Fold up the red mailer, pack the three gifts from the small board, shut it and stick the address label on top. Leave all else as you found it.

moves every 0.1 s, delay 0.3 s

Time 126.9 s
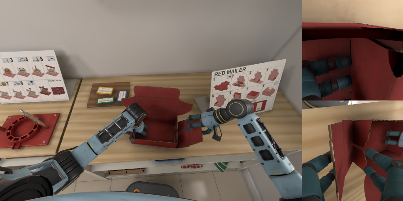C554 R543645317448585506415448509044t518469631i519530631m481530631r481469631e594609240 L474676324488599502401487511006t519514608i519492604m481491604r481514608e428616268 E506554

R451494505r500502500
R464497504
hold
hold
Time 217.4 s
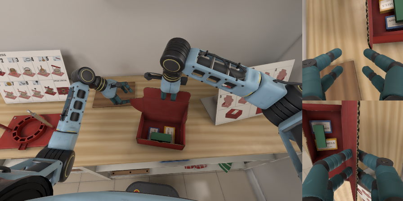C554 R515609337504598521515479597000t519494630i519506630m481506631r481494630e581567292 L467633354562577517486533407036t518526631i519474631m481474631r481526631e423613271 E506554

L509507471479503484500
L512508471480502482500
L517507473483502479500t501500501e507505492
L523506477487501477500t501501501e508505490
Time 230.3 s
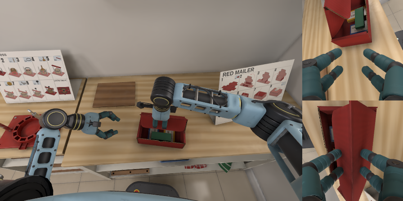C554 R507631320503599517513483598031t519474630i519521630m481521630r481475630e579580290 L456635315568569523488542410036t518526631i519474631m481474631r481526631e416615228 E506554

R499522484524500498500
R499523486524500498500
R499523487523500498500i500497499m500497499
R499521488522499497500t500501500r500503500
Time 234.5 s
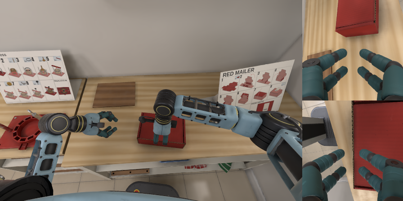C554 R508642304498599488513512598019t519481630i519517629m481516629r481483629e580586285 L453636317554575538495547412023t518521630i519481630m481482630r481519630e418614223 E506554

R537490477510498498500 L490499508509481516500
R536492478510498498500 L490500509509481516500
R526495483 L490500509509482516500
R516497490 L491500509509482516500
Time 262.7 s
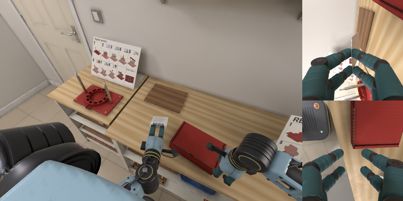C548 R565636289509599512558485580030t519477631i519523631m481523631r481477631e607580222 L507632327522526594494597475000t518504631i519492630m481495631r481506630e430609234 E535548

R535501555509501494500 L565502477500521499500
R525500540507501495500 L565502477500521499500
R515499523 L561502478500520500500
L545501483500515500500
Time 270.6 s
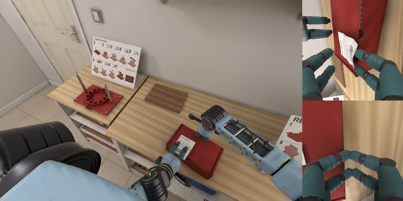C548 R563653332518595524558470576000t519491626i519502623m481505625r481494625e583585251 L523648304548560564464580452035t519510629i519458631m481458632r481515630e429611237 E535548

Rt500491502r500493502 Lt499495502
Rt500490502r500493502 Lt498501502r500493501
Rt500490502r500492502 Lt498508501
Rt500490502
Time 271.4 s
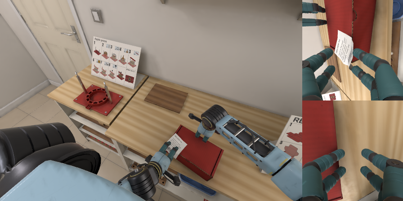C548 R563652333518595524558469576029t519478631i519523631m481523631r481479631e584584251 L515648304546564561461577449034t518508633i519458631m481458632r481506631e420607239 E535548

Rt500491502
L500500498
hold
hold
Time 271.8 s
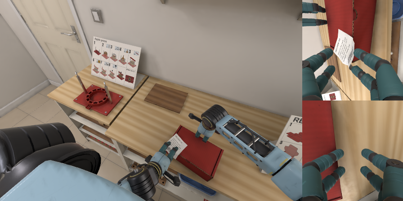C548 R563652333518595524558469576030t519477631i519523631m481523631r481478631e584584251 L515648304546564561461577449035t518509633i519458631m481458632r481506631e420607239 E535548

hold
Rr500492502 Le494505514
Le488508529
Le485511543
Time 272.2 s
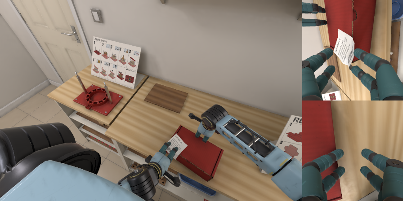C548 R563651333518595525558469576030t519477631i519523631m481523631r481477631e584584251 L515648303546564561461577449035t518509633i519458631m481458632r481506631e420607238 E535548

R499499499r500500499 L499498500e486509544
R499493499t500499500r500504499 L499493500e490505532
R499488499t500500499r500505499 L500488499e496503518
R500484499t500503500 L501485499
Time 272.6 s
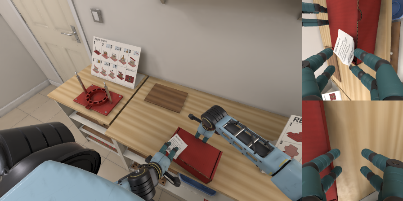C548 R563652332518595524558470576036t519471632i519523631m481523631r481471632e584585251 L515647303546564561461577449035t518509633i519458631m481458632r481506631e418609245 E535548

R499482497t500506499 L507485498500499500500
R496481494 L518490498500497500500
R492479491t500504499 L529494498500495500500
R490479487 L537498497500493500500
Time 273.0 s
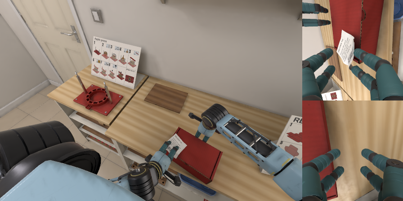C548 R563649332519595524557469576035t519472632i519523631m481523631r481476631e585584250 L515644303546564561461577449035t518509633i519458631m481458632r481506631e415610252 E535548

R489480487 L540499497500493500500
R492486490 L541499496500493500500
R495492494500500500500 L540500497500493500500
L539501497500494500500
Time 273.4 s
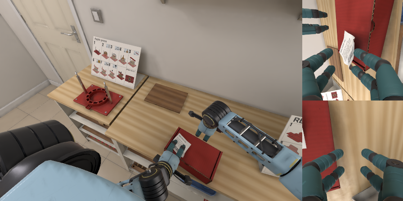C548 R561643330519595525557469576030t519477631i519523631m481523631r481476631e587582250 L524643303543564564464577447035t518509633i519458631m481458632r481506631e424614250 E535548

L534503497500495499500
L524506497500496499500
L513510498
L504513499
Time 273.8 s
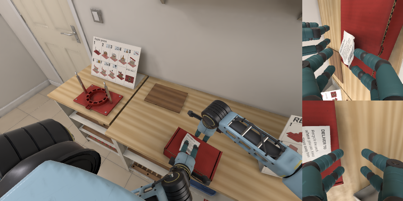C548 R559640328519595525557469576030t519477631i519523631m481523631r481476631e588582249 L536643303537564567468577444035t518509633i519458631m481458632r481505631e440618247 E535548

R499500499 L500512499
hold
hold
hold
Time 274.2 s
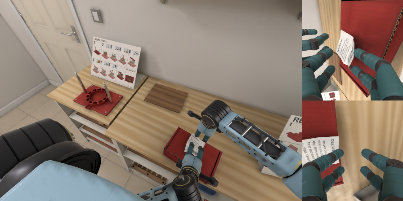C548 R559640328518595525557469576030t519477631i519523631m481523631r481476631e588581249 L540646302536564568470577443035t518509633i519458631m481458632r481505631e447619246 E535548

hold
hold
R494504493e501500499 L498500497
R490510488e502503497 L496500494
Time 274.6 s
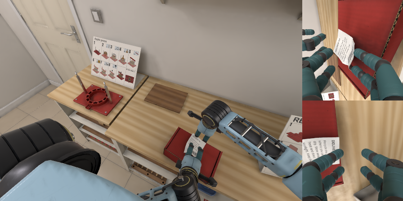C548 R559641328518595525557469576030t519477631i519523631m481523631r481476631e588582249 L540647302536564568470577443035t518509633i519458631m481458632r481506631e446619246 E535548

R486514483500499500500 L494500491
R485516482 L493500491
R488515485 L494500493
R492514490
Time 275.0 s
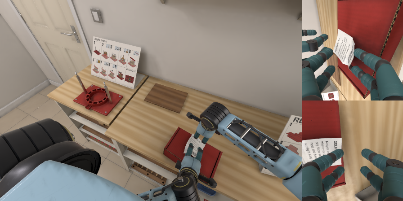C548 R558642326519595525557469576030t519477631i519523631m481523631r481476631e588582249 L540647301536564568470577443035t518509633i519458631m481458632r481506631e446618246 E535548

R496512495
R498511497
R499510499
R499510499
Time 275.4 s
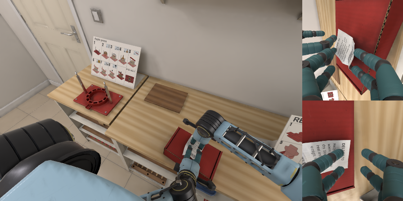C548 R554647322518595525557469576030t519477631i519523631m481523631r481476631e588584247 L538647300536564568470577443035t518509633i519458631m481458632r481506631e444618245 E535548

R499510499
R500510499
R500508499t500499500
hold
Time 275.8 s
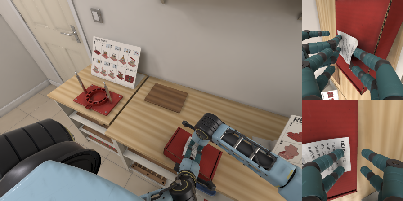C548 R554650322518595525557469576029t519478631i519523631m481523631r481476631e588586247 L538647299536564568470577443034t518508633i519458631m481458632r481506632e444618245 E535548

Rt500497501
R501506501 Lt502498496r500507499
Rt500495502r500497502 Lt503497494
Rr500496502 Lt504497494
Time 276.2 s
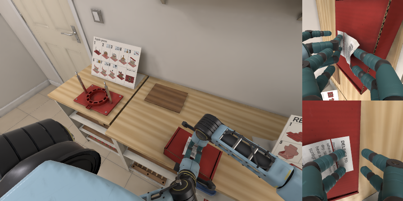C548 R554651322518595524557470576027t519480630i519523631m481523631r481479630e588586247 L539647300536564568470577443034t517509633i519458631m481458632r481506632e445618246 E535548

Rt500494502r500496502 Lt502495495r500507499
Rr500496502 Lt501495498
Rt500494502 Lt499497501r500503500
Rr500495502 L500498498t500501501r500499500
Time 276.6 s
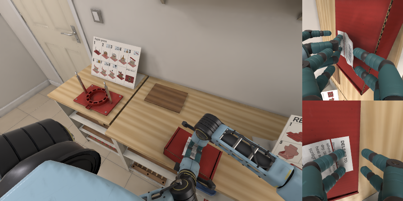C548 R554651322518595524557470577028t518479630i519523631m481523631r481479630e587586247 L539648300536564568470577443033t521508628i519459631m481458632r481512631e445618246 E535548

Rt500493502 L501498500t500503500i500502500m500502500r500496501
L502497502i500505500m500505500
L502497502i500508500m500508500
Rt500492502r500494503 L502497503i500509500m500509500r500499500
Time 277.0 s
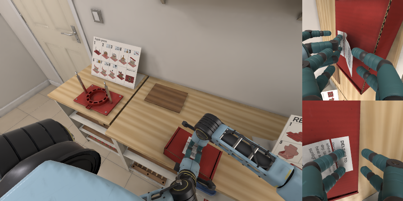C548 R554651322518595524557470577028t518479631i519523631m481523631r481478630e588586247 L539647300536564568470577443032t521506629i519459631m481458632r481515630e445618246 E535548

L502498503t499509501i500510500m500509499r500507500
L502498504t498513502i500510500m500508499r500511500
Rt500492502 L502498504t498512502i500509500m500507499
Rr500493502 L501498504m500507499
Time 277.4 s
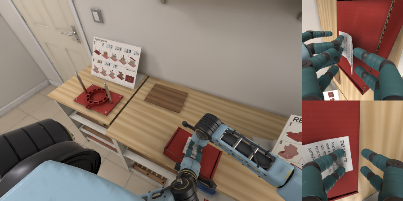C548 R554651322518595524557470576028t518478631i519523631m481523631r481478631e588586248 L539647301536564568470577443025t521508628i519467631m481466632r481512631e445618246 E535548

Rt500491502 L501497503t499503501
L501497503t500502501
Rr500493502 L502498503r500501500
hold
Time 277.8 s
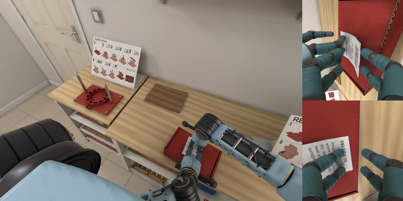C548 R554650322518595524557470576029t518478631i519523631m481523631r481478631e588586248 L540646302536564568470577443029t519521630i519476631m481475631r481522631e446618247 E535548

hold
Rr500492502
Rt500491502
hold
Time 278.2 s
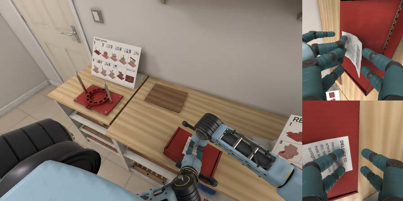C548 R554650322518595524557470576029t518478631i519523631m481523631r481478631e588586248 L540645302536564568470577443030t519523631i519477631m481477631r481523631e447619247 E535548

hold
Rt500490502
L500500501
Rt501490501r500492502 L500500502
hold
L500500502
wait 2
Rt500491502r500492502
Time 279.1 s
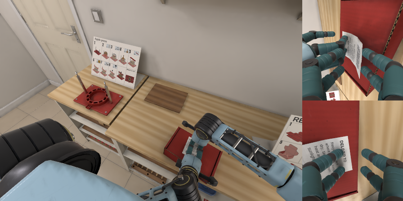C548 R554650322518595524557470576030t519476631i519523631m481523631r481477631e588586247 L540645303536564568470577443030t519523631i519477631m481477631r481523631e447619247 E535548

Rt500492502
hold
L498500498
Rr500491501 L497500496
L496500495
L495500494
L495500494
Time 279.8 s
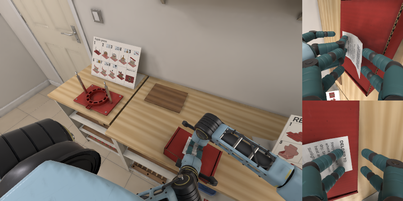C548 R554650322518595524557470576030t519476631i519523631m481523631r481477631e587586247 L540645303536564568470577443030t519523631i519477631m481477631r481523631e447619247 E535548

Rt500492502 L495500494
L495500494
Rt499493502 L495501494
Rr500492502 L495501494
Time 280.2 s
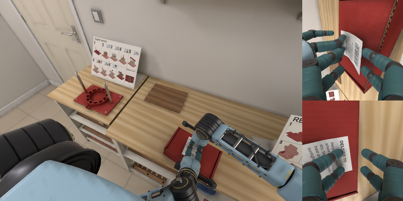C548 R554650322517595525557470577031t519476631i519523631m481523631r481477631e588586247 L539645301536564568470577443030t519523631i519477631m481477631r481523631e445618246 E535548

L495501494
L495500494
Rt500493502 L496500494
L497500496
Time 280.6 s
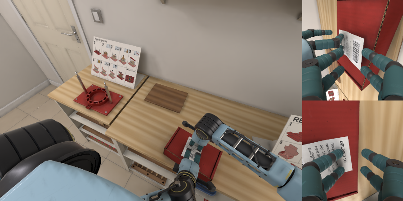C548 R554650322517595525557470577030t518477631i519523631m481523631r481477631e588586247 L537645299536564568470577443030t519523631i519477631m481477631r481523631e444618245 E535548

hold
hold
hold
R501502500 L497505499
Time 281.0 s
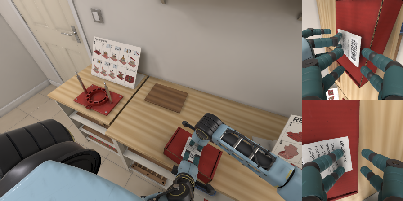C548 R554650322517595525557470577030t518477631i519523631m481523631r481477631e588586247 L536645297536564568470577443030t519523631i519477631m481477631r481523631e442617244 E535548

R501497499 L495510498
R501492499 L494515498e492500505
R500488499 L495517499
R501487501t500498500r500498501 L496517500
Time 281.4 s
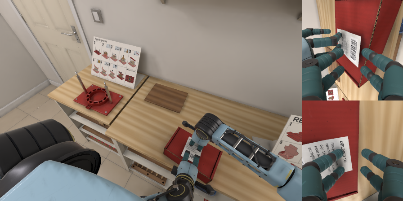C548 R554650322517595525557470577031t518476631i519523631m481523631r481476631e588586247 L536646297536564568470577443030t519523631i519477631m481477631r481523631e442617244 E535548

R502489503t500504499r500505499 L498516501
R503493504t500506499r500507499 L501513505
R503496505t500505499 L505508509
R504497505t500503499r500503499 L508504511
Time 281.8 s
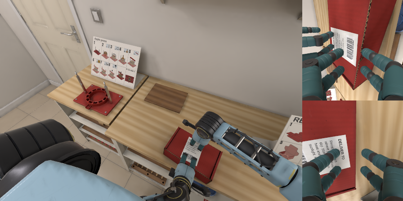C548 R554647322518595525557469576036t518471633i519523631m481523631r481470633e588585247 L534651296536564568470577443030t519523631i519477631m481477631r481523631e439617245 E535548

R504497505 L509501512
R504496505 L510500513
R504496506 L509500513
R503496506 L510500514t499500500
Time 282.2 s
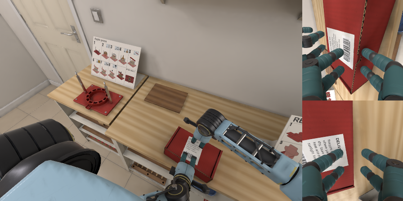C548 R556646324518595525557469576030t518477631i519523631m481523631r481476632e588584247 L536654299536564568470577443030t519523631i519477631m481477631r481523631e440618246 E535548

R503496505 L508499511
R502497504 L499497501
L487494490500501500500
R500499500 L470489486500503500500
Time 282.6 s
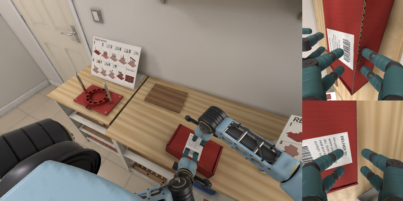C548 R557645326518595525557469576030t518477631i519523631m481523631r481477631e588584248 L539654303536564568470577443030t518523631i519477631m481477631r481523631e444619248 E535548

L456484489500507500500
L443480498500510500500t501500500
L439478506501513500500e424478521
L452482507501510500500
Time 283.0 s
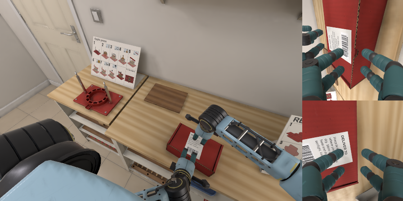C548 R557644326518595525557469576030t518477631i519523631m481523631r481477631e587583248 L534652301537564567469577443030t518523631i519477631m481477631r481523631e441618247 E535548

L472488505501507500500
hold
hold
hold
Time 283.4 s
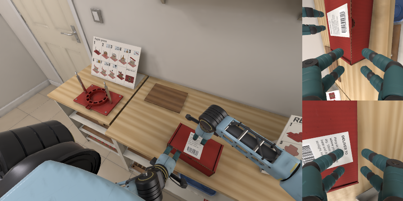C548 R558644326518595525557469576030t518477631i519523631m481523631r481477631e588583248 L518646302545564562463577448030t519523631i519477631m481477631r481523631e421613251 E535548

hold
hold
hold
L500499498
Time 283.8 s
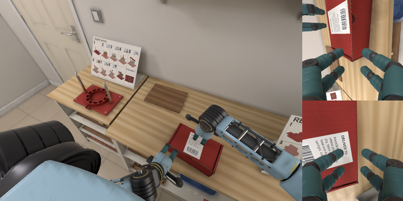C548 R557644326518595525557469576030t518477631i519523631m481523631r481477631e587583248 L517645303546564562462577448030t519523631i519477631m481477631r481523631e416611253 E535548

L500499497
hold
hold
hold
hold
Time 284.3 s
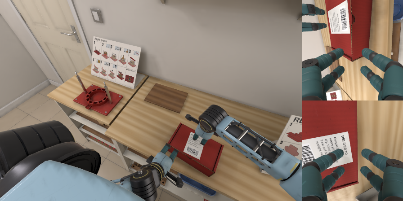C548 R557644326518595525557469576030t518477631i519523631m481523631r481477631e588583248 L517645302546564562462577448030t519523631i519477631m481477631r481523631e417611253 E535548

R491505492500498500500
R483510485500497500500e500504497
R481515483
R486516487
R493515492
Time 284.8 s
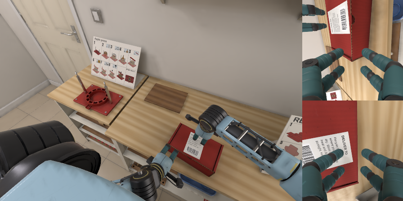C548 R557645326518595525557469577030t518477631i519523631m481523631r481477631e588583248 L517645302546564562462577448030t519523631i519477631m481477631r481523631e417611252 E535548

R497512496
R499510498
R499508499
R500507499
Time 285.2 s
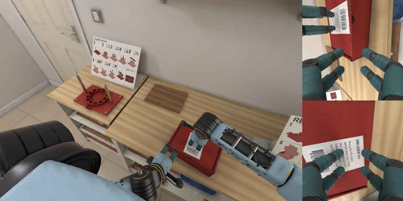C548 R552649322518595525555469578030t518477631i519523631m481523631r481477631e587586247 L517645302546564562462577448030t519523631i519477631m481477631r481523631e417611253 E535548

R500505500
R501495500t500497501
R500486498r500497501
R494484488t500496501r500497501
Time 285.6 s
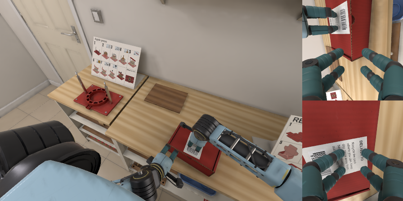C548 R552651322518595525555469578028t518479630i519523631m481523631r481479630e587586248 L517645302546564562462577449030t519523631i519477631m481477631r481523631e417611253 E535548

R487487475t500499501
R485498471t500501500r500499500 L499499498
R488506475r500501500e505504493
R492511485r500501500
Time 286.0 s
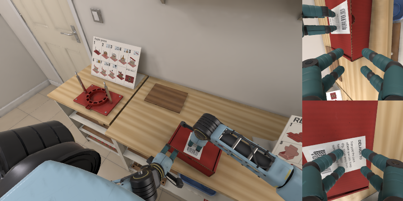C548 R552649321517595525555470578031t518476631i519523631m481523631r481477631e587586246 L517645302546564562462577448030t519523631i519477631m481477631r481523631e417611252 E535548

R496513492
R498512496
R499510498
R500507498
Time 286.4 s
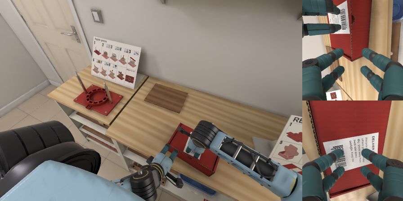C548 R548649314518595526555469578030t518477631i519523631m481523631r481477631e590587245 L517645302546564562462577449030t519523631i519477631m481477631r481523631e417611253 E535548

Rr500498501
Rt500497501
Rt500495501r500495501
hold
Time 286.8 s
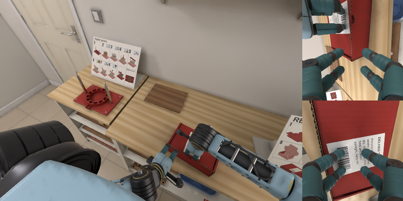C548 R547651313517595525555469578027t518480630i519523631m481523631r481480630e589588244 L517645302546564562462577449030t519523631i519477631m481477631r481523631e417611253 E535548

Rt500494502r500494502
Rt501493502r500494502
Rr500493502
R501504500t501487502i500505500m500506500r500487502 Lt500506500i500494500m500494500r500506500
R501499500t500476501i500513500m500513500r500477501 Lt500513500i500487500m500487500r500513500
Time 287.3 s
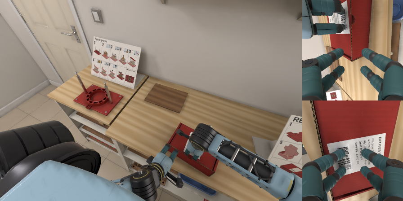C548 R547651313517595525555470578027t518480630i519523631m481523631r481480630e589588244 L517645302546564562462577449030t519523631i519477631m481477631r481523631e417611253 E535548

R501493499t500474500r500474501
R503487497t500475500r500475500
R508483494t500482499r500481499 L498499500
R522477488t500495500r500495500 L492499503
R538474480t500509501r500508501 L485499508
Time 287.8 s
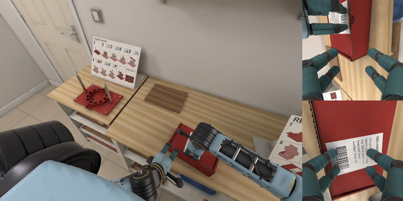C548 R548650313517595525555470578055t519462631i519534631m481533631r481464631e589587244 L517645302546564562462577448052t519535631i519466631m481466631r481534631e417611253 E535548

R551473473t500512501r500511501e539481463 L480500512
R557473470t500510500r500509500e540478457 L477500515
R560473469e538476453 L476500516
R560474469 L477499516
